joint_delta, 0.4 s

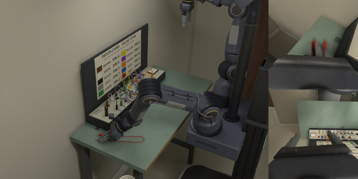R joints -41 8 -40 66 -16 108 -9, 393 -307 464, -1 0 -100, -10 100 0, 100. L joints 42 48 19 112 -157 45 -44, 531 419 16, 67 37 -64, 48 -88 0, 11. Torso joints 517. Base. Camera -248 1397 1110, 43 -73 -53, -86 -51 0

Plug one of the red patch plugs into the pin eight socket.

L471474492501576488480489 B500500500
